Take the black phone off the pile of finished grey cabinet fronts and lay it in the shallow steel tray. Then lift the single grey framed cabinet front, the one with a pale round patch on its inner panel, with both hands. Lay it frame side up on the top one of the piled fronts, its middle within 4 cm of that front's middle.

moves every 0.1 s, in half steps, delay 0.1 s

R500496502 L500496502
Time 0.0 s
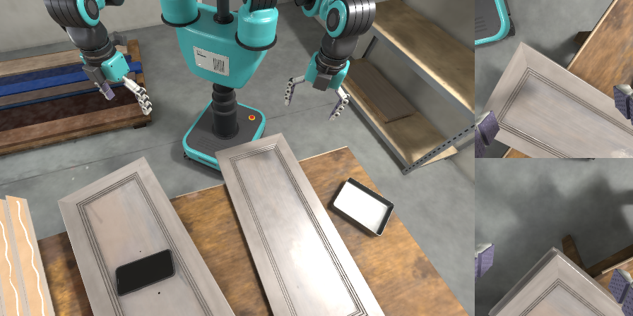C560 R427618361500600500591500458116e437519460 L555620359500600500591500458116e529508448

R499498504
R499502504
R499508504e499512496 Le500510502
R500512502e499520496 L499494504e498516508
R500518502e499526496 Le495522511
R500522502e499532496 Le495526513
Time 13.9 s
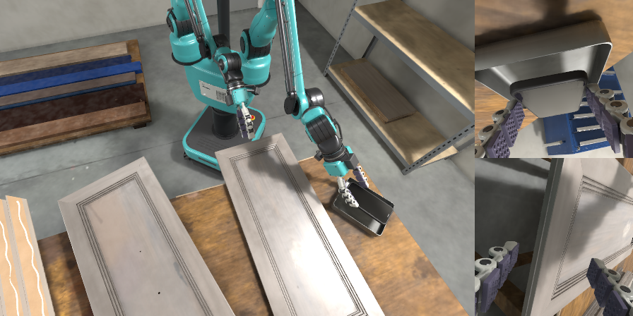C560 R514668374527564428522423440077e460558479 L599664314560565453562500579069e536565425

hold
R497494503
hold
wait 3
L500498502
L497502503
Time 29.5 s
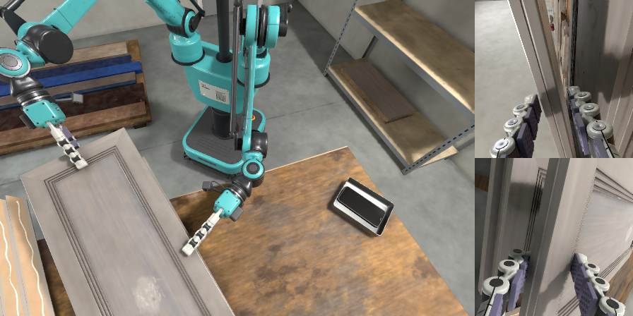C560 R397634325541572444542431441040e417572457 L477649274437504422489598514039e519584402

R496542509 L575438595500500500530
R495554511507504506500 L567428587500500500500
R493562511507504506500 L557428576500500500519
R494566509505504505500 L549438562
R496564507503502503500 L539448549
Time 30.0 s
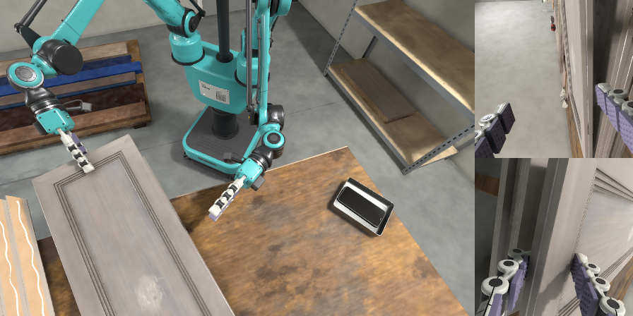C560 R396645327542569441540428444041e416573457 L490637291437505422490598515090e525571416

R497558505503502503500 L525464533
R499552506503502503500
R499544506505502503500
R499536504507502504500
R499526504507502504500
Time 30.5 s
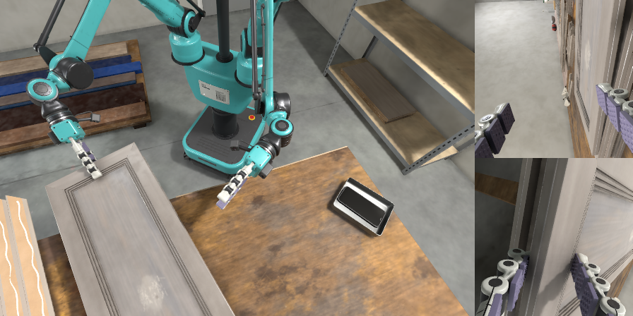C560 R395656328544564437537423448041e413576454 L494632296437505422490598515090e527565423

R500518502
R500510502
hold
L501496502
R501498502
hold
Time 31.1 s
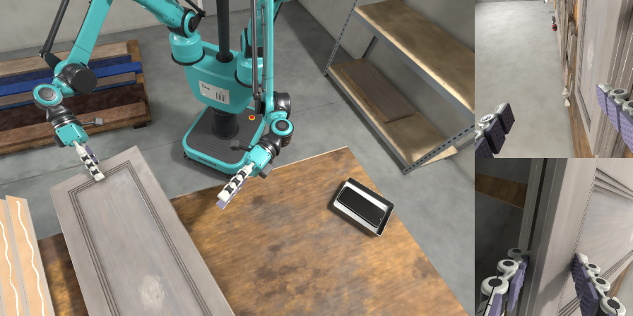C560 R395660328545563436536422449042e412578453 L495632296437505422490598514090e527565423

hold
R500494502507502506500
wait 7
R501496502500500500522
hold
hold
hold
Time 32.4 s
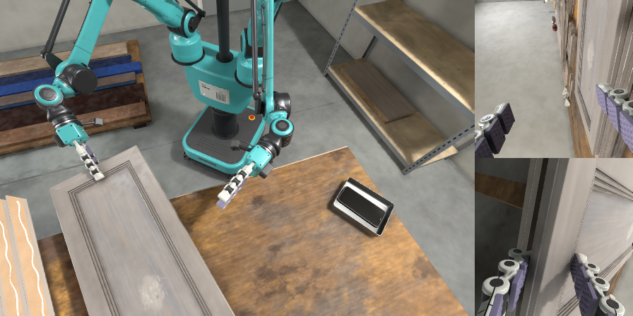C560 R395660328546560435535420451042e411578453 L495632296437505422490598514090e527565423

hold
hold
R497496505
R490486514503500503500
R483476527505500503500
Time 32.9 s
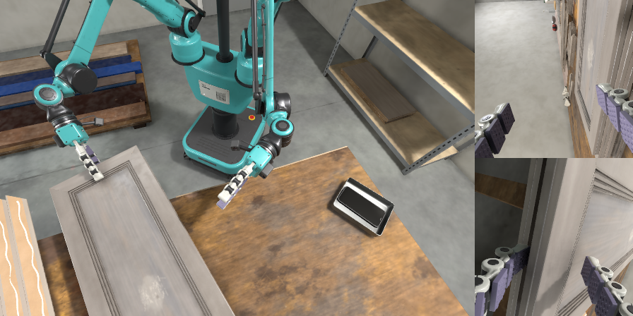C560 R395660328545562436536422449065e412577453 L495632296437505422490598514090e527565423

R474462537
R471456540
R481456526
R492462506
R505474489498498500500
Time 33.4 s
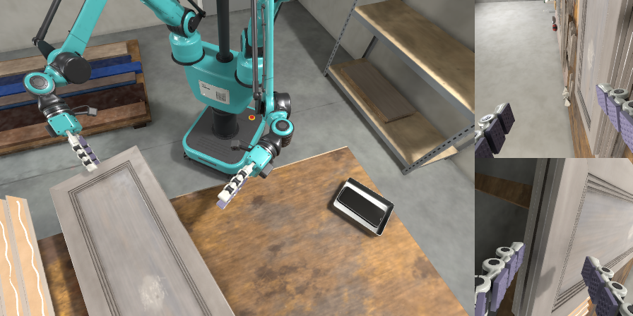C560 R391653333544565438537424447066e412573458 L495632296437505422490598514090e527565423

R514486479
R519492474
R522494470
R524496469
R527496467
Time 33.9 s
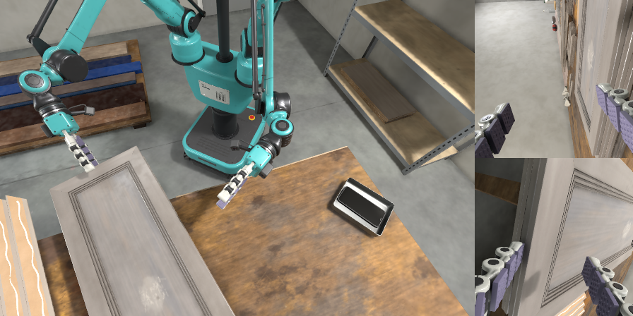C560 R393651330544565438538424448067e413574457 L494632296437505422490598514090e527565423

R524496471
R521496474 L500496502
R517496480
R515496483
hold
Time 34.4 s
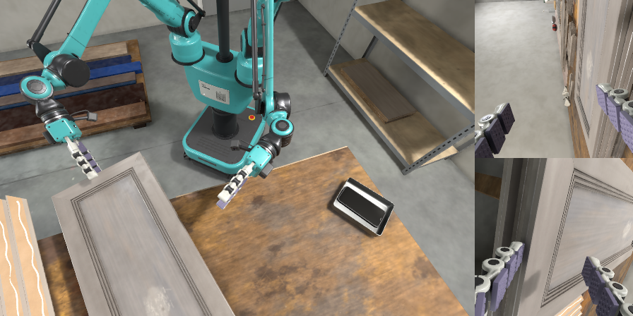C560 R397651324544565438538424448066e414576454 L495632296437505422490598514090e527565423

R508496494
hold
hold
R492482515499500498507
R480466532499500498519
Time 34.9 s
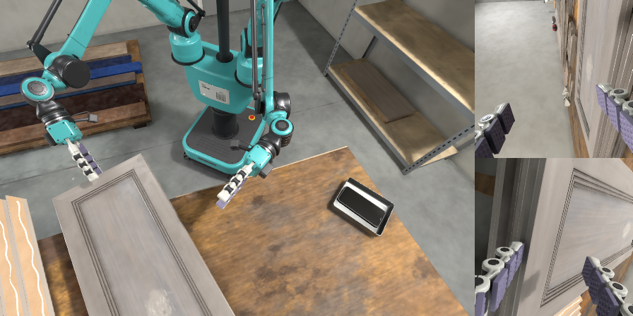C560 R398651323544565438538424448067e414576453 L494632296437505422490598514090e527565423

R464446553 L501496502
R454434569498500500522
R451432572
R452436568500500500506
R459444558
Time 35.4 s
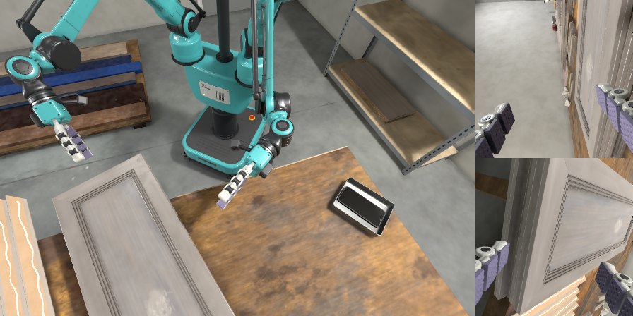C560 R390641334545564437537423448097e414571461 L495632296437505422490598514090e527565423

R467452550
R477468534
hold
hold
hold
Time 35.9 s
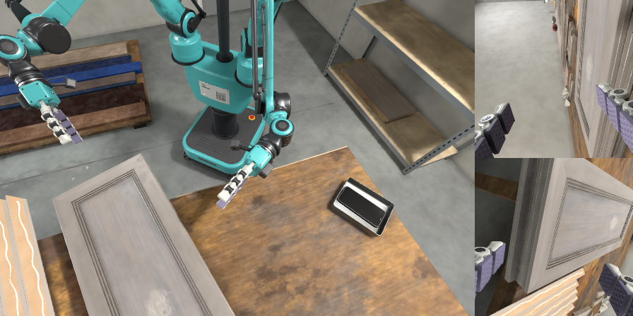C560 R385634341545564438537423448100e414567467 L495632296437505422490598514090e527565423

hold
hold
hold
hold
hold
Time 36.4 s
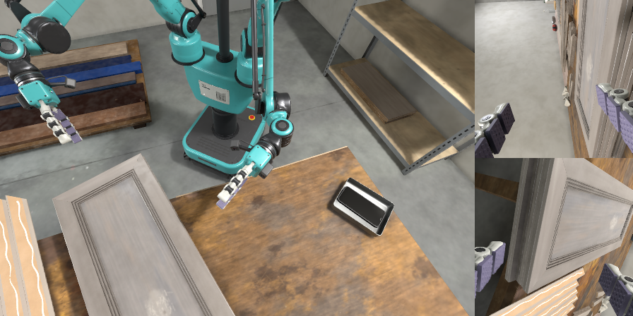C560 R385634341545564438537423448100e414567467 L494632296437505422490598514090e527565423

hold
hold
hold
hold
hold
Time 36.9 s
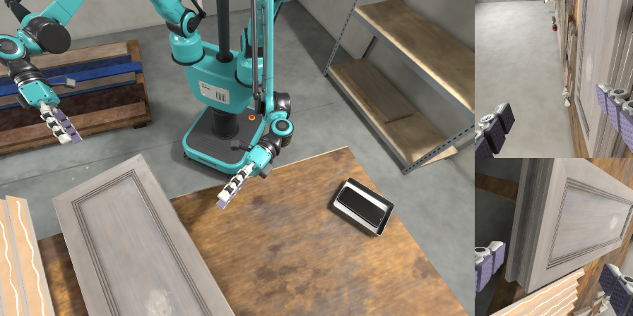C560 R385634341545564438537423448100e414567467 L495632296437505422490598514090e527565423

done
